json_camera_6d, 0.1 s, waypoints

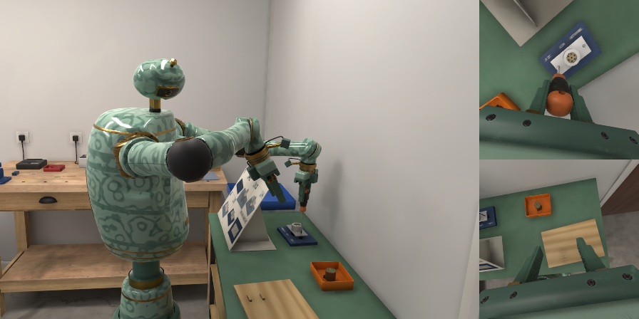R 109 102 1105, 43 85 30, 23 21 -95, 59. L 266 159 1589, -7 96 26, 64 -16 75, 32. Base. Camera 686, 4 -98 -21
{"right": {"position": [0.109, 0.102, 1.105], "rotation": [0.872, -0.479, 0.101, 0.227, 0.214, -0.950], "gripper": 0.059}, "left": {"position": [0.266, 0.159, 1.589], "rotation": [-0.762, -0.220, 0.609, 0.643, -0.157, 0.749], "gripper": 0.032}, "base": [0.000, 0.000, 0.000]}

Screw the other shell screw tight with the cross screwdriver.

{"right": {"position": [0.109, 0.102, 1.105], "rotation": [0.872, -0.479, 0.100, 0.227, 0.214, -0.950], "gripper": 0.059}, "left": {"position": [0.267, 0.155, 1.588], "rotation": [-0.716, -0.230, 0.659, 0.695, -0.145, 0.704], "gripper": 0.000}, "base": [0.000, 0.000, 0.000]}
